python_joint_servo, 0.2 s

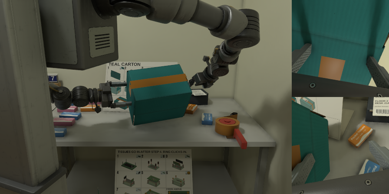R joints 71 44 -101 68 -16 17 -111, 693 -283 182, 49 59 -64, 78 -63 1, 108. L joints 33 29 -95 97 36 -3 5, 481 -12 178, 64 -77 -3, 65 52 55, 110. Torso joints 873. Base. Camera -539 -555 517, 88 38 -30, 40 -92 -1
right.servo_j([1.242, 0.761, -1.765, 1.191, -0.286, 0.290, -1.934])
right.gripper.move(0.108)
left.servo_j([0.579, 0.500, -1.658, 1.699, 0.632, -0.059, 0.085])
left.gripper.move(0.110)
torso.move(0.873)
base.move(0.000, 0.000, 0.000)

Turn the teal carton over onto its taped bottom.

right.servo_j([1.232, 0.794, -1.761, 1.244, -0.280, 0.267, -1.924])
right.gripper.move(0.110)
left.servo_j([0.634, 0.475, -1.751, 1.655, 0.691, -0.018, -0.323])
